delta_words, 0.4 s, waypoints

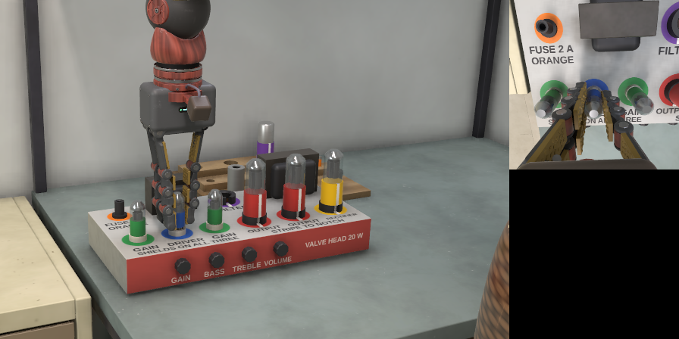R -93 416 1063, 0 100 0, 89 0 45, 18. Base. Camera 505, 1 32 95, 100 -3 0

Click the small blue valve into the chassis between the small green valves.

R right 3 down 15 near 2 tipaway 0 close 9 B500500500
